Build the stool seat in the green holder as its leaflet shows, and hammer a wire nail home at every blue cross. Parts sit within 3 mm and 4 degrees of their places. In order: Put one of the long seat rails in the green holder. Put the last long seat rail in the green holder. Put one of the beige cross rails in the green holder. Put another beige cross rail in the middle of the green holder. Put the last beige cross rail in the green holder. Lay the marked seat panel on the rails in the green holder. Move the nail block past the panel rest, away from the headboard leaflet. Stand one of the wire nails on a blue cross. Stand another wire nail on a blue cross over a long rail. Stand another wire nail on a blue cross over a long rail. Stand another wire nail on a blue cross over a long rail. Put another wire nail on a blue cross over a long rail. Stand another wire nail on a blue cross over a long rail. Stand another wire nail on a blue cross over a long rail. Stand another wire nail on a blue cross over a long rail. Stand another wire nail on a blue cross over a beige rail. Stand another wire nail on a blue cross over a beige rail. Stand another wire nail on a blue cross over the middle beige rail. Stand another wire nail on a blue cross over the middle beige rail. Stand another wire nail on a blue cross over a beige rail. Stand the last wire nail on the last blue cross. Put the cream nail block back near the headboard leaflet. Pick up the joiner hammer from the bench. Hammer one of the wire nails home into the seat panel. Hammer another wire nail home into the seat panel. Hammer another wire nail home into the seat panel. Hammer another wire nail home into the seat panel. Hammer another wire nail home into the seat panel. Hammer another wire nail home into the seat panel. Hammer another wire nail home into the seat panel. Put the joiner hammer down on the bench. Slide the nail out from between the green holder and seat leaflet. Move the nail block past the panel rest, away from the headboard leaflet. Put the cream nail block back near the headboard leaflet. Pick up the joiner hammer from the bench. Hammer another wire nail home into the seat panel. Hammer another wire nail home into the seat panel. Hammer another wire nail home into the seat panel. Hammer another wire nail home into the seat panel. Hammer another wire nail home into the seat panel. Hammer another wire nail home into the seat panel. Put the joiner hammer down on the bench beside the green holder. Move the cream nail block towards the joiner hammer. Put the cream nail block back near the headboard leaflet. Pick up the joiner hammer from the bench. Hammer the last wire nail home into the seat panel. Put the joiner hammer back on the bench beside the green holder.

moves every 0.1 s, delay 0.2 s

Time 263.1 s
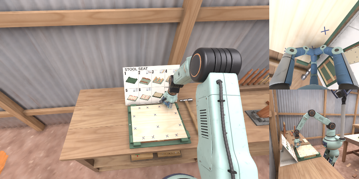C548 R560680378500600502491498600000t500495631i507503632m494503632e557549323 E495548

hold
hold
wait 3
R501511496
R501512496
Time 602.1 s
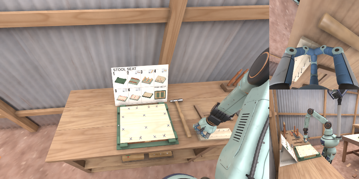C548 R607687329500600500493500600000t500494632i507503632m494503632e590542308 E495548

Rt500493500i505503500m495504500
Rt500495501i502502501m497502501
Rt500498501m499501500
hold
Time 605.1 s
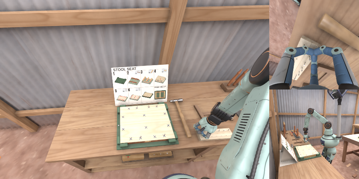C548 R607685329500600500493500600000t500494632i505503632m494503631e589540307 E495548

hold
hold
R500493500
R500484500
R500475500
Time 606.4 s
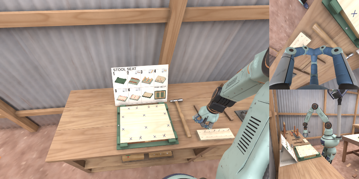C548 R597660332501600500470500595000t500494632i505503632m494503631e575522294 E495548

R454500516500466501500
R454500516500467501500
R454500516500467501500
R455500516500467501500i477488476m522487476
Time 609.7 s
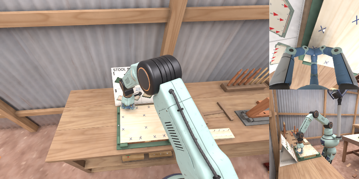C548 R488679370500600500492500400000t500494632i505503632m494503631e517553317 E495548

R501509499
R500511499i477489477
R500513499i477487476
hold
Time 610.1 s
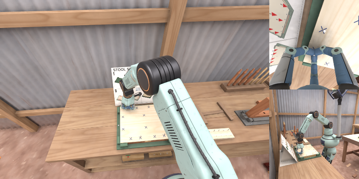C548 R487680371500600501492501400000t500494631i505503631m494504631e516554318 E495548

hold
hold
hold
hold
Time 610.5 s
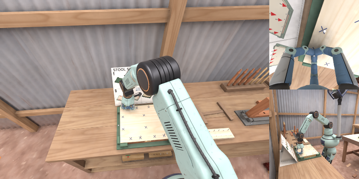C548 R487680371499600501492501400000t500494631i505503631m494504631e516555318 E495548

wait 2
R501512499
R501513499
R501514499
hold
R501514500
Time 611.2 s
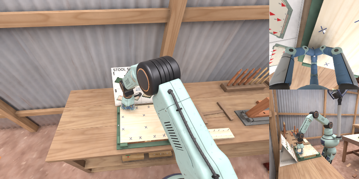C548 R487681371499600501492501400000t500494630i505503631m494503630e516555318 E495548

hold
hold
hold
hold
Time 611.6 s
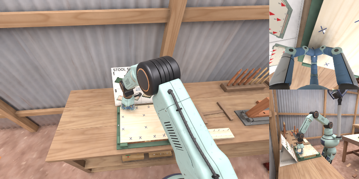C548 R487681371499600501492501400000t500494630i505503630m494504630e516555318 E495548

hold
R501515499
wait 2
R501516499
hold
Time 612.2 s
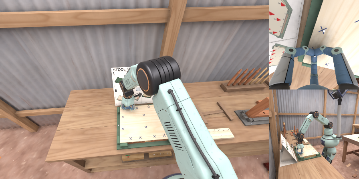C548 R487681371499600501492501400000t500494630i505503630m494504630e516555318 E495548

hold
hold
hold
hold
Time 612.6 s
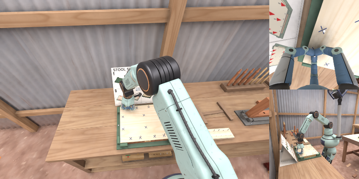C548 R487681371499600502492501400000t500494630i505503630m494504630e516555318 E495548

hold
hold
hold
R501517498
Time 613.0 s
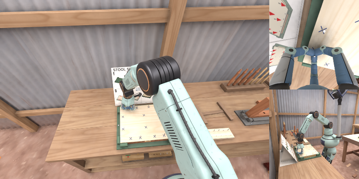C548 R487681371499600502492501400000t500494630i505503630m494504630e516555318 E495548

hold
hold
hold
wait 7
R501518498
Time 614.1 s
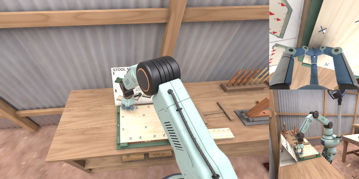C548 R487681371499600502492502400000t500494630i505503630m494504630e516554318 E495548

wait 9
R501519498
hold
Rt500516488i478487478m522487479
hold
hold
hold
hold
hold
hold
hold
hold
R501520498
hold
hold
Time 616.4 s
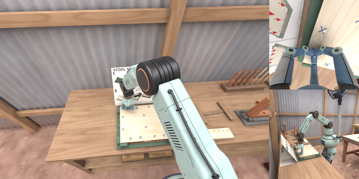C548 R487681371499600502492502400000t500494629i505503630m494503630e516555318 E495548

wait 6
R501519499
hold
hold
R501520498
hold
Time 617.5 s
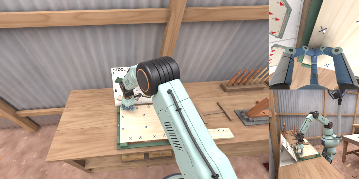C548 R487681371499600502492502400000t500494629i505503630m494504629e516555319 E495548

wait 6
R501520498
R501521498
hold
hold
hold
R501521498
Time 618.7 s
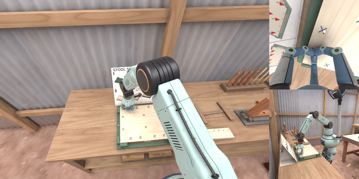C548 R487682371499600502492502400000t500494629i505503630m494504629e516555319 E495548

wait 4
R501516499
R501511499
R500507500
R500503500
R500502500
R500501500t500516487i478487477m522487478
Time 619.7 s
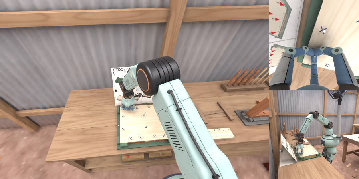C548 R488681370500600501492501400000t500494630i505503630m494503630e516555318 E495548

Rt500516486
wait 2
Rt500509493i487493489m513493489
Rt500500501i499500500m501500500
Rt500498500i502501500m499501500
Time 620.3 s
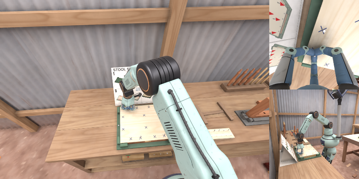C548 R488681370500600500492500400000t500495631i505503631m494503631e516555318 E495548

Rt500495500i504502500m497502500
Rt500491500i507504500m493504500
Rt500489502i508505501m492505502
Rt500488503i505503501m494504503
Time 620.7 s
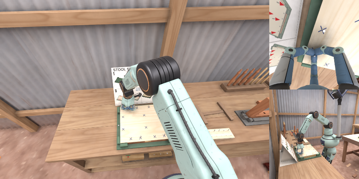C548 R488681370500600500492500400000t500493630i508504631m493504630e516555318 E495548

hold
Rt500499501
R500499500t500502500
R500498500
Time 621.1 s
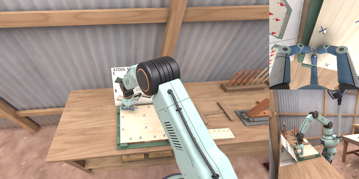C548 R488681370500600500492500400018t500481632i513508632m486508632e516555317 E495548

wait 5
R500501499
hold
hold
hold
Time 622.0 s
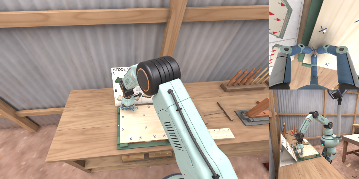C548 R488681370500600500492500400016t500484632i513508632m486508632e516554317 E495548

R500489500
R500476500
R500463499
R504457498499502500500
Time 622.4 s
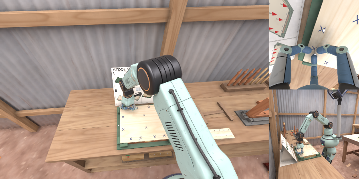C548 R488677370500600501492501400016t500484632i513508632m486508632e517553317 E495548

R519465493499513500500
R537480488500524500500
R546491486500530500500
R549497485499533500500
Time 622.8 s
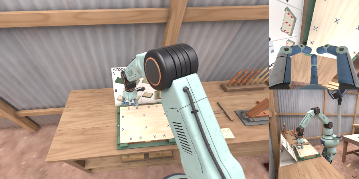C548 R493662368500600500479500402016t500484632i513508632m486508632e521542311 E495548

R549500484499534499500
R549501484500534499500
R549500484500533499500
R549500484499533500500
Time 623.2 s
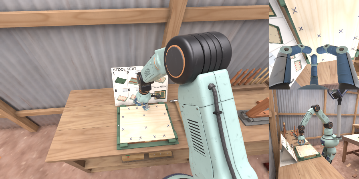C548 R515661361500600500435500424016t500484632i513508632m486508632e532533307 E495548

R548500484499533500500
R548500484500533499500
R549500484500533499500
R549500484499532499500
